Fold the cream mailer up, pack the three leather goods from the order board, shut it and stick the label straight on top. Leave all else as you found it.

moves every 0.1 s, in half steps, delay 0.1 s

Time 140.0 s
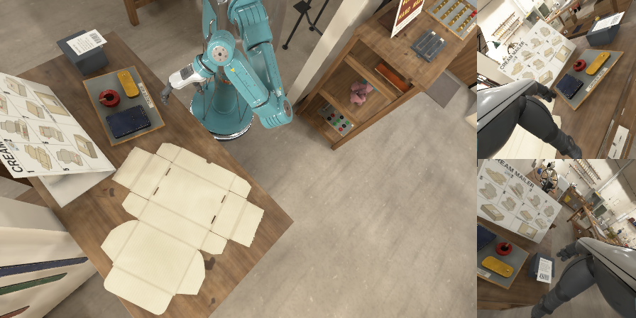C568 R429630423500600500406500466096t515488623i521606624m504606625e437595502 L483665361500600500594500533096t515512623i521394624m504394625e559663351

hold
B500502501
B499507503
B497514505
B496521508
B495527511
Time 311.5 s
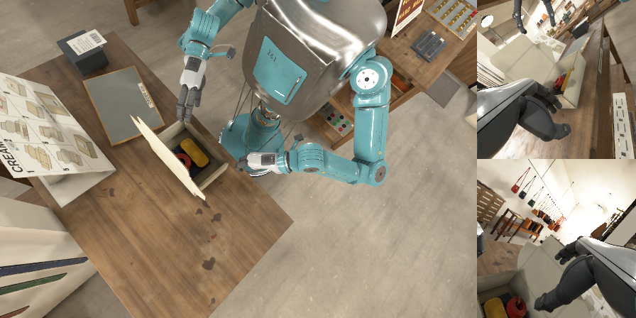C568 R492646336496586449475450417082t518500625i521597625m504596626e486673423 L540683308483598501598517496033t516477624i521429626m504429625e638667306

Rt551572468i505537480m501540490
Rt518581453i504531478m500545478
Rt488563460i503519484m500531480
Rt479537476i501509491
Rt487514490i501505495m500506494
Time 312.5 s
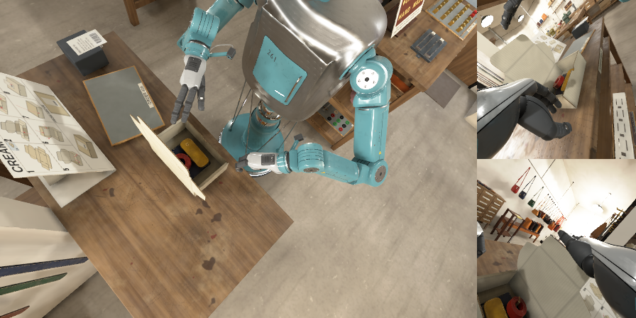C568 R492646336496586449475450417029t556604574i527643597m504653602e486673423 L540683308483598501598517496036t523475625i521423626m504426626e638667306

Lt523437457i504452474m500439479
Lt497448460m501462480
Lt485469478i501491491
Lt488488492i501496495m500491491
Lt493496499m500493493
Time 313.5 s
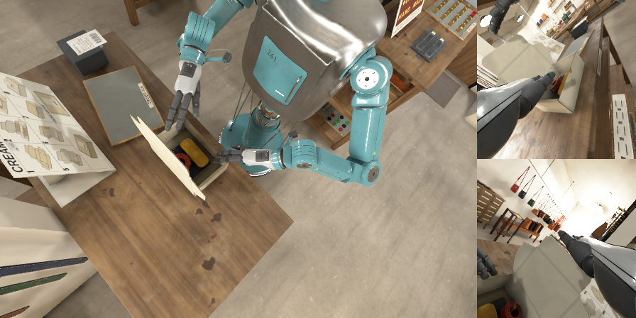C568 R488645329496586450475450417029t556604574i527643597m504653602e486671419 L535686312483598501598517496029t556396575i527357597m504347602e633670307

R467494439e482464476 L461524542t499500500
R473502448498500501500e483470486 L462528539t499500500
R483514465e485482500 L468530533
R489524485 L478532524
R496526495 L491532511
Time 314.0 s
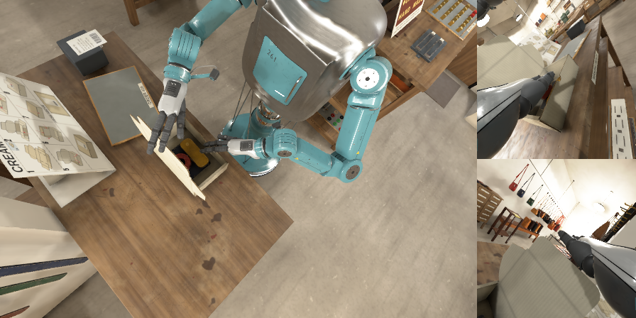C568 R480646315496586450475450417029t556604574i527643597m504653602e481663415 L525694323483599501598517496029t555396574i527357597m504347602e622678313

R500522500 L499532503
L500534500
L500526500
R500500500
Li500501502
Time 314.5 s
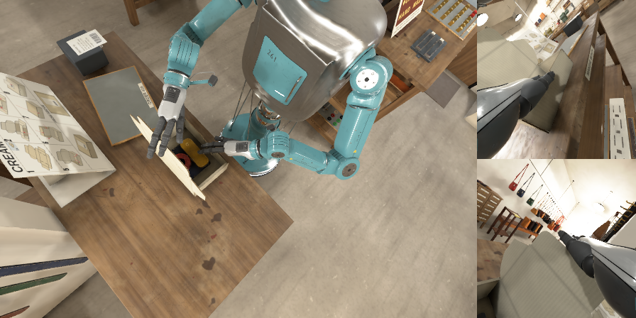C568 R480649314495586449475450417029t556604574i527643597m504653602e481664416 L524701324482598501598518496029t555396574i527356596m504347602e624680316

Li500501502
Li500501502
R506508505
R514524512 Li500502503
R518534517
R515530514
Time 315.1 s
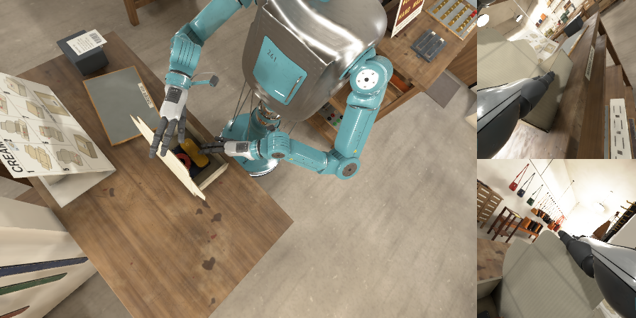C568 R482652315496586449475450417029t556604574i527643597m504653602e482666418 L524701324482598501598518496030t555396574i527354594m504347602e624680316

R512526513500500500500 Li500502503
R512530513501500502500
R512530511m500498502 Li501503503
Ri499496505m500497504
Li501504505
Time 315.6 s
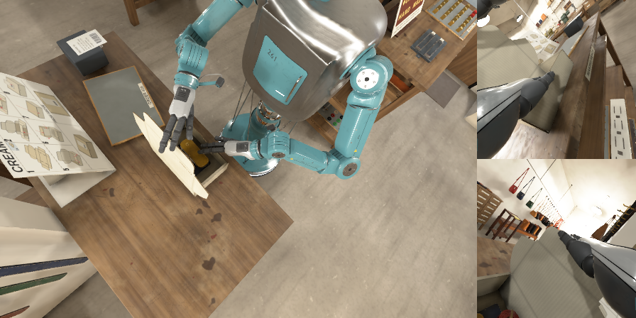C568 R486656319494584446476446419033t556604574i528648591m505656598e485672423 L524701324481598501598519496031t555396574i526354594m504347602e624680316

R497522497 Li501504505
Ri499494507m499495506 Li501504503
R500528500503502503500i499494508m499494507 Li501504503
R504540505493502513500i499493508m499493508 Li501503503
R508552512487502519500i498493508 Li501504503
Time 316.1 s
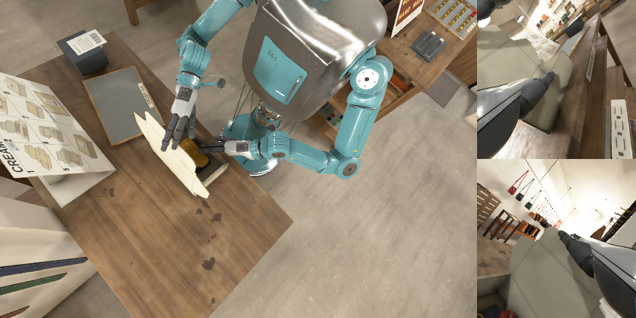C568 R486656320491581443477442422033t555604574i528648591m505656598e485673424 L524700324481598501598519496030t555396574i526356597m504347602e624680316

R511560515484502522500i498492510 Li501503502
R509564516484502522500i498492510 L501510497i501503501
R505566517488502521500i498491511m499492510 Li501502500
R503566516489502518500i497490512m498491511 Li501501499
R502552514488502516500i497490512 Li501500498
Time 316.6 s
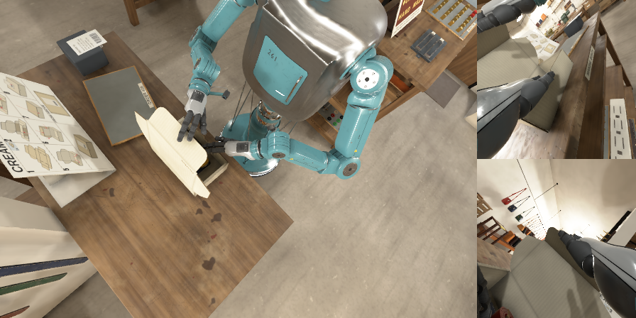C568 R490666324475564428492424435029t555604574i528644595m505652603e495684438 L524701324482598501598518496029t555396574i527358597m504347602e625680316

R507536515491502511500i497491509 Li501499497
R508530512497502505500m499500500 Li501498497
R505526509i498495505m501504496
Ri498497503m501505494 Li500499501
Ri498498502m501504495 Li499499501
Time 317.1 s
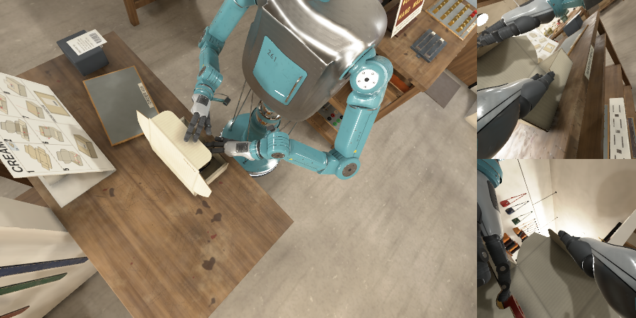C568 R492673327470557424498420440025t555604574i526639602m503650606e503690446 L524701324482598501598518496030t555396574i528356593m504347602e624680316

Ri498498502 Li499500502
Ri499499501 Li499500500
R497512505i499499501 Li499502502
R500526513i499499501 Li499502503
R498534520500500500500 Li500503504
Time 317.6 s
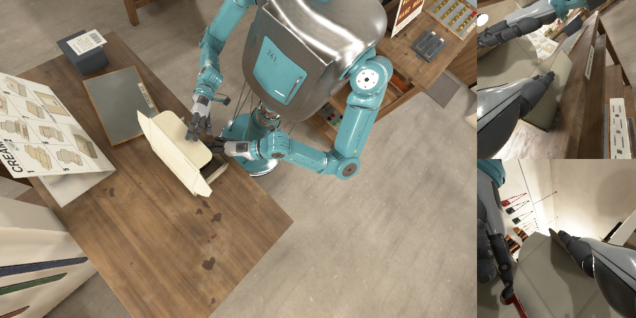C568 R492674328470558424498420440028t555604574i526641599m504653602e504690447 L524701324482598501598518496030t555396574i527355594m504347602e624680316

R494536523i499498502 Li500501503
R491532518i499498502 L500502500499500498500i500503504
R490528507 Li500503504
R487528498i499497503
R485528492
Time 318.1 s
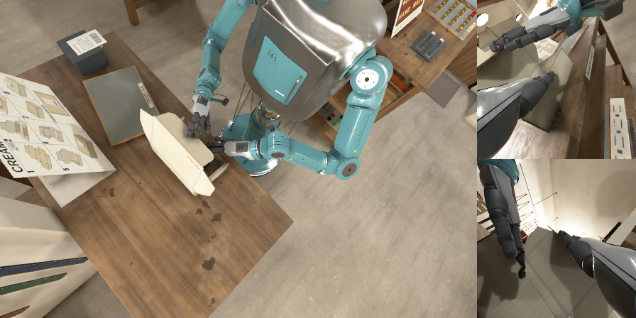C568 R491681331470557423499419441030t555604574i527643597m505655600e507691453 L524701324482598501598518496030t555396574i526356596m504347602e624680316

R484528490 Li501504504
R484524490m499498503
R486522490 Li501503503
R489516491i500498502
R497498499m499495506 L500494500
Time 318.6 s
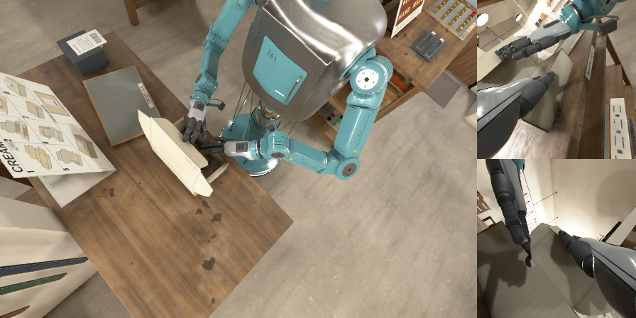C568 R489685329470556423499419441031t555604574i526642598m505658596e508692451 L524701324482598501598518496029t555396574i526357597m504347602e624680316

R510472512i501501499m499493509 L500476500
R518452511i501502498m499493509 L504460492503498501500
R522442497i501502498m499494507 L514456483510492505500i500499499
R522432489m500497504 L525462471519486507500i500498498
R519422494i500501499 L533476465526480509500
